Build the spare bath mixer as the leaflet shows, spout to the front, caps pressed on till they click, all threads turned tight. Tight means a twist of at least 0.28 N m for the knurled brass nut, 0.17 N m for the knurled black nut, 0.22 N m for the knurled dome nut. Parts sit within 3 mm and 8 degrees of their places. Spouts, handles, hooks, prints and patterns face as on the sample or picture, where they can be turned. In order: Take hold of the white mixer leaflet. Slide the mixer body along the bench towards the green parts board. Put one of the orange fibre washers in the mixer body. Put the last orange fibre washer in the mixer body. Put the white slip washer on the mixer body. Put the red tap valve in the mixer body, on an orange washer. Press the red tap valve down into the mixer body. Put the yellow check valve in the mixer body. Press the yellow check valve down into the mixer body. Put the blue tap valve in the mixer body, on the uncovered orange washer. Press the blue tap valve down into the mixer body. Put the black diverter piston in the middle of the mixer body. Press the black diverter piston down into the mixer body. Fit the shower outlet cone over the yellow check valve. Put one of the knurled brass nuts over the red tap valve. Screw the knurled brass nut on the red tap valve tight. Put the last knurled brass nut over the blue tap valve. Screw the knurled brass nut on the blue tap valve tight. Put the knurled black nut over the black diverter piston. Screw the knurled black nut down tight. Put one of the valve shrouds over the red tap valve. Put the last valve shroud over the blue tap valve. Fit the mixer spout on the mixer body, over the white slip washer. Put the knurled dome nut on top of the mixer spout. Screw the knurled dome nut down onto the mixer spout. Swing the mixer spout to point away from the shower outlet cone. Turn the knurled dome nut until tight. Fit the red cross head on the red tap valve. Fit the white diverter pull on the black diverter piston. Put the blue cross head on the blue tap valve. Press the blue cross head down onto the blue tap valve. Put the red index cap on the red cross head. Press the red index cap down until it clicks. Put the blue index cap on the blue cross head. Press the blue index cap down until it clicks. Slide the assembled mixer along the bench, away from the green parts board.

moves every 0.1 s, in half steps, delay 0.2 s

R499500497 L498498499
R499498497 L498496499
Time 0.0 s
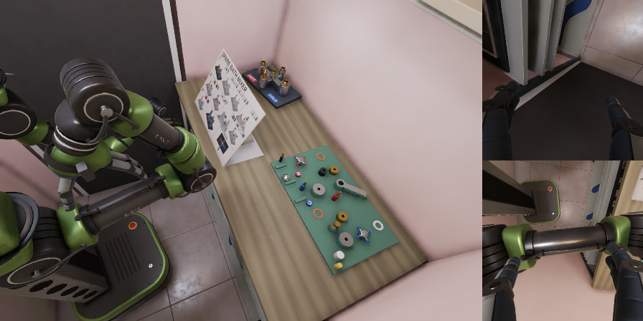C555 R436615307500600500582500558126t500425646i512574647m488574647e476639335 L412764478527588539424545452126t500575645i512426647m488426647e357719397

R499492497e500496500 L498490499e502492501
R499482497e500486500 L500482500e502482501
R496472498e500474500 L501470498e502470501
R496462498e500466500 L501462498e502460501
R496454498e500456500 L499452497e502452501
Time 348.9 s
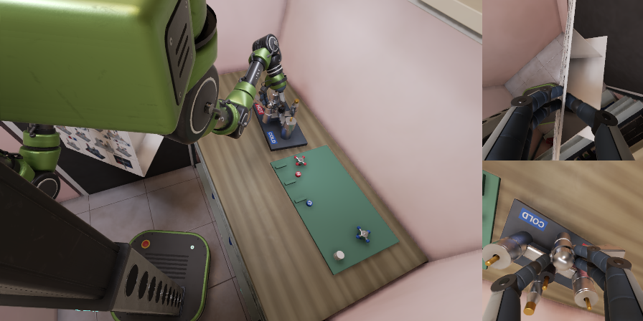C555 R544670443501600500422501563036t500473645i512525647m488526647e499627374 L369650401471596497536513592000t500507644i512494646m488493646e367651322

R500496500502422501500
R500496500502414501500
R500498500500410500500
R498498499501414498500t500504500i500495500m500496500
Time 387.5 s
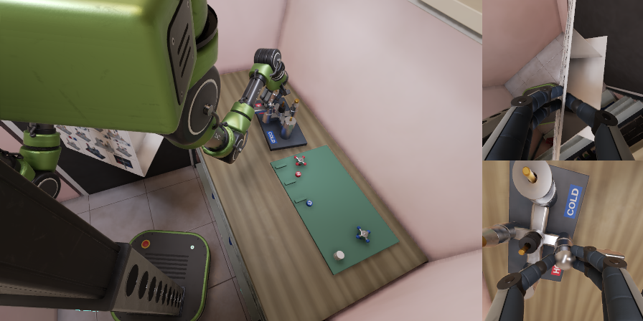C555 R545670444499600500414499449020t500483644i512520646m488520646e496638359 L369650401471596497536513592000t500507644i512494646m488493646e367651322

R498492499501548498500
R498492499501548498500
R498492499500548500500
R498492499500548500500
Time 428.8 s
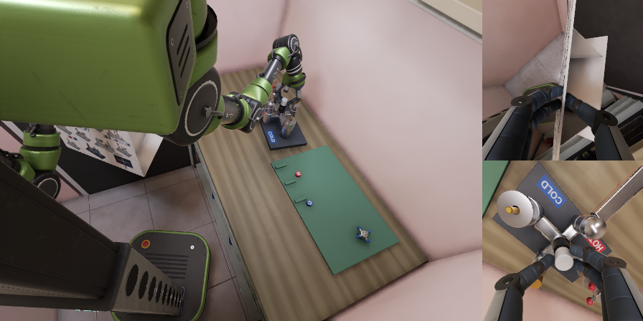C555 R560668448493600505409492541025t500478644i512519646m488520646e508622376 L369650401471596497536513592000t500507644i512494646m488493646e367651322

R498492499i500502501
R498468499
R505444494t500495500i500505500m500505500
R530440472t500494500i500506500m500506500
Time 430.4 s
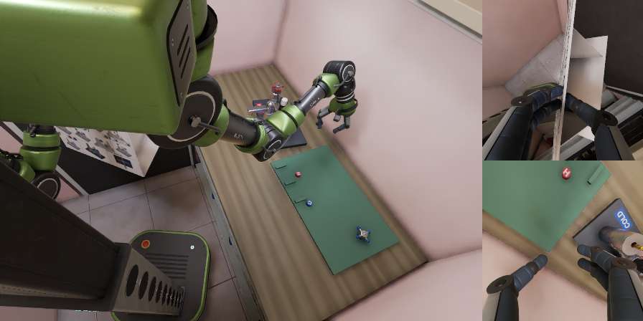C555 R600664405495600503408494540045t500468645i512530647m488530646e523629355 L369650401471596497536513592000t500507644i512494646m488493646e367651322

R563526344
R555530342
R549532340498500496500
R540534339
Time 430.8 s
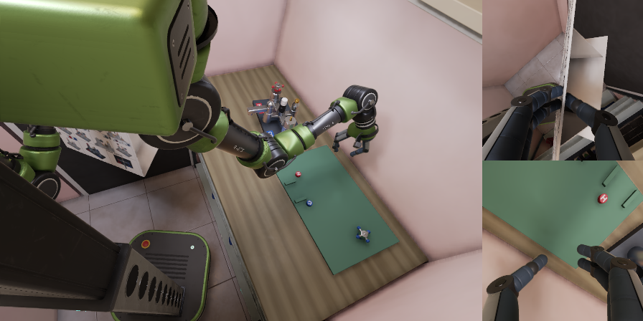C555 R614669376496600502408496539045t500468645i512530647m488530646e526633340 L369650401471596497536513592000t500507644i512494646m488493646e367651322

R534536337498498496500
R525538335
R518540335498498496500
R511540338
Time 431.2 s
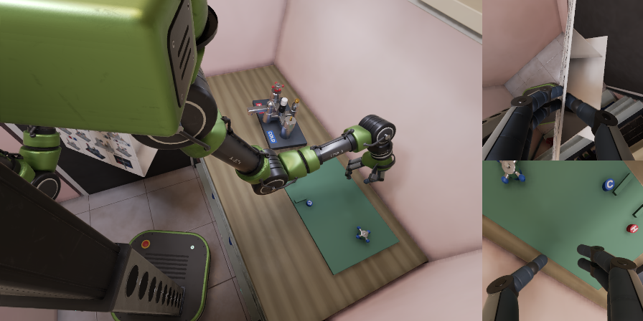C555 R621674353498600501408497539045t500468645i512530647m488530646e526636332 L369650401471596497536513592000t500507644i512494646m488493646e367651322

R505540343
R500536367
R496532396498498499500
R495528435
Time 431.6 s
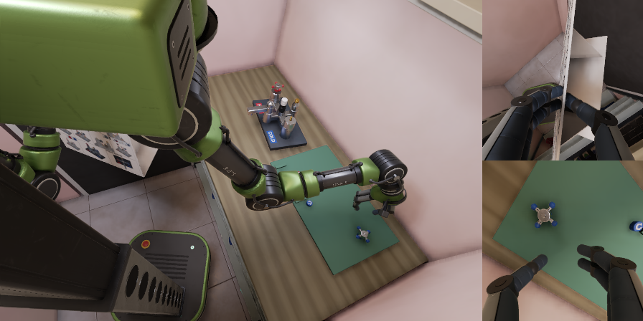C555 R624681327499600501407499538045t500468645i512530647m488530646e523639321 L369650401471596497536513592000t500507644i512494646m488493646e367651322

R496526465
R498518486
hold
hold
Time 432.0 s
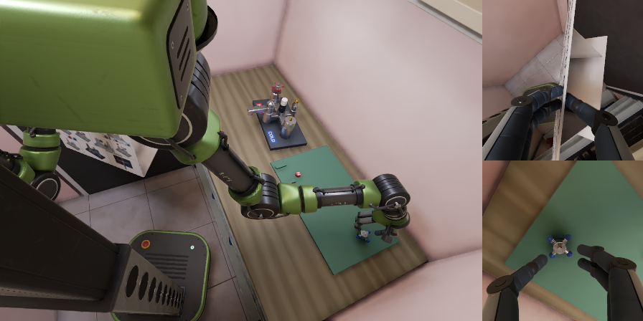C555 R623687313499600500407499537045t500468645i512530647m488530646e522640317 L369650401471596497536513592000t500507644i512494646m488493646e367651322

hold
R498508496500502497500
R496518495
R496530495
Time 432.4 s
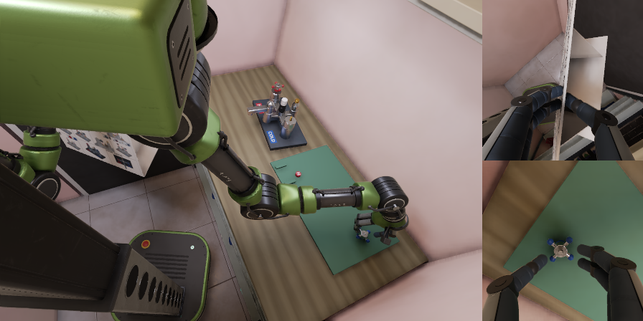C555 R624688312499600500407499537045t500468645i512530647m488530646e521640316 L369650401471596497536513592000t500507644i512494646m488493646e367651322

R497534498
R497534498
R498528499
hold
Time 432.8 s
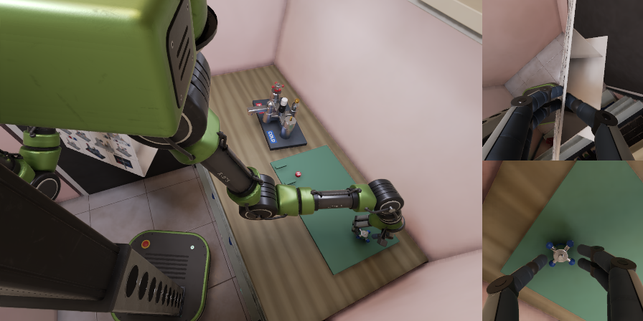C555 R623692312500600500407500538045t500468645i512530647m488530646e521640316 L369650401471596497536513592000t500507644i512494646m488493646e367651322

R498506499
hold
R497500498t500504500i500496500m500496500
Rt500505500i500495500
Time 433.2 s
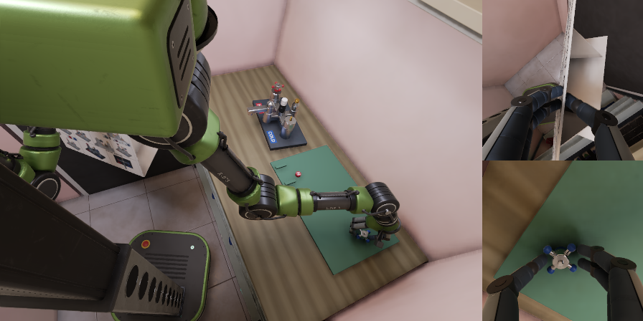C555 R623696312500600500407500538045t500468645i512530647m488530646e520640316 L369650401471596497536513592000t500507644i512494646m488493646e367651322

Rt500505500i500495500m500496500
Rt500505500i500495500m500496500
Rt500505500i500495500m500496500
Rt500502500i500499500m500496500
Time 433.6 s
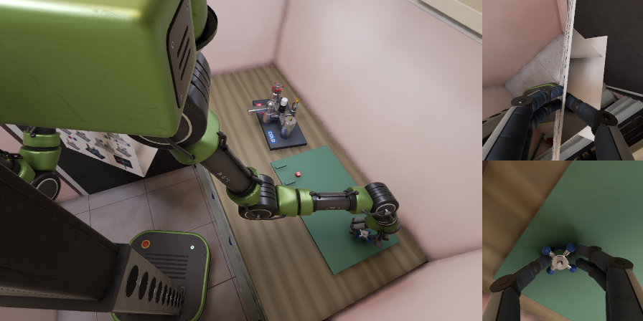C555 R623696312500600500407501538036t500473645i512526647m488526646e520640316 L369650401471596497536513592000t500507644i512494646m488493646e367651322

Ri500499500m500500501
Rt500508498i500493498m500495499
Rt500515495i500487496m500490497
Rt500520493i500484495m500486495
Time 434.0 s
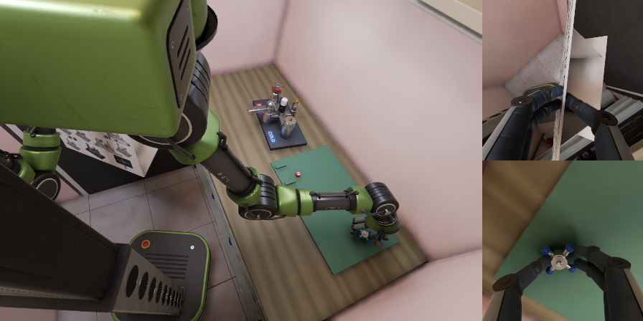C555 R623696312500600500407501538032t500475646i512524647m488524647e520640316 L369650401471596497536513592000t500507644i512494646m488493646e367651322

Rt500518493i500484495
Rt500513496i500487497m500490498
Rt500512496
hold
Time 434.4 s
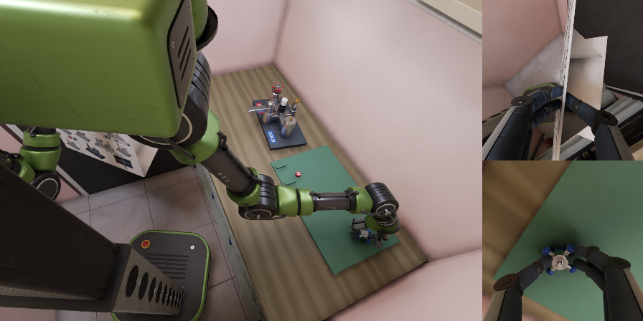C555 R623696312500600500407500538029t500477645i512524647m488523646e520640316 L369650401471596497536513592000t500507644i512494646m488493646e367651322

Ri500487496m500490497
hold
hold
R499468502
R498440513
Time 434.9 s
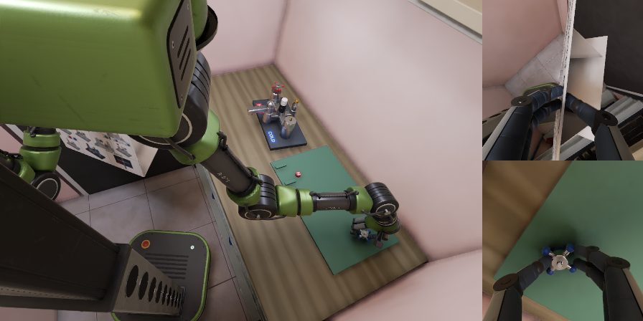C555 R623696312500600500407501538029t500477645i512524647m488523647e520640316 L369650401471596497536513592000t500507644i512494646m488493646e367651322

R496424554
R490428599500504500500
R482436638502506501500t500514495i500486495m500489496
R477440656502508501500t500516494i500484495m500488496
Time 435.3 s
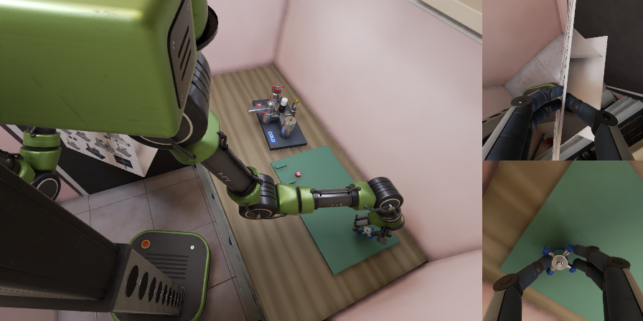C555 R623689314501600500407501538029t500477645i512524647m488523646e520640317 L369650401471596498536513592000t500507644i512494646m488493646e367651322

R467442661t500518494i500483495m500486496
R460446661500506500500m500487496
R451448660500506500500
R444450657502508501500
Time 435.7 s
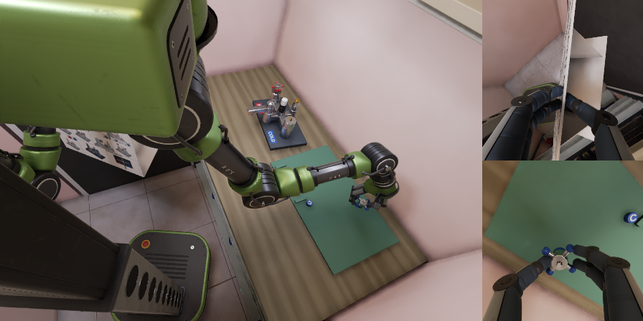C555 R620679339500600500409500541029t500477645i512523646m488522646e521639326 L369650401471596497536513592000t500507644i512494646m488493646e367651322

R435452655502508501500
R429456653
R420460649500506503500
R414460647502506501500
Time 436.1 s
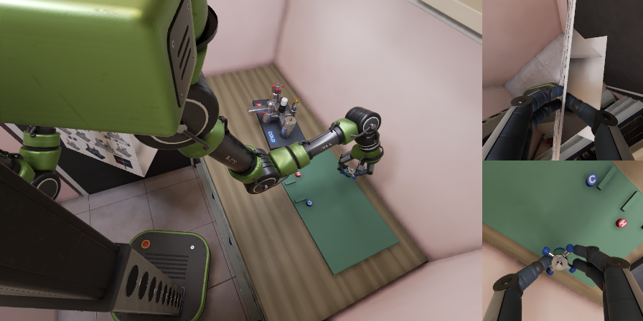C555 R612671365500600500411500545029t500477645i512523647m488522646e520638336 L369650401471596497536513592000t500507644i512494646m488493646e367651322

R405462641502508501500
R398466638502508501500
R390468633502508501500
R383472628499506502500
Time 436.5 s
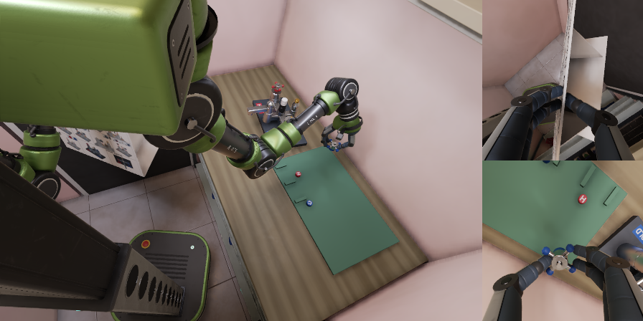C555 R596664394500600500413500549029t500477645i512523647m488522646e517635350 L369650401471596497536513592000t500507644i512494646m488493646e367651322

R377476619499506502500
R379480610502506501500
R396490586502506501500
R421500562
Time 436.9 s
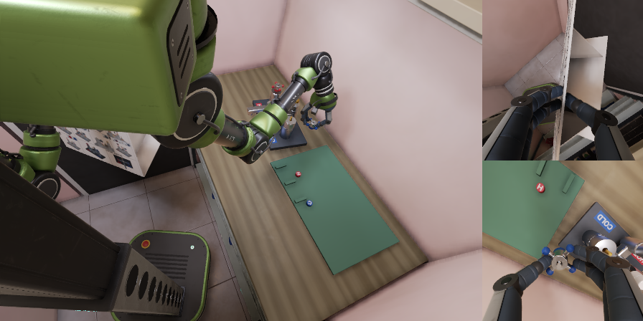C555 R579661413500600500414500552029t500477645i512523647m488522646e512633358 L369650401471596497536513592000t500507644i512494646m488493646e367651322

R454504533
hold
hold
hold
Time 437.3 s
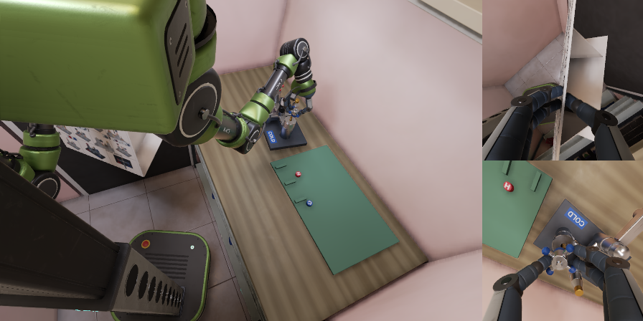C555 R565660425499600501416499554029t500477645i512523647m488522646e507631364 L369650401471596497536513592000t500507644i512494646m488493646e367651322

hold
hold
hold
hold
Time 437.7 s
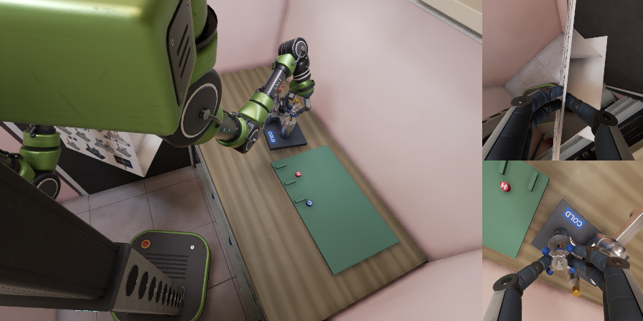C555 R564661426499600501416499554029t500477645i512523647m488522646e507631364 L369650401471596497536513592000t500507644i512494646m488493646e367651322

hold
R496506495
R496514495
R496522495
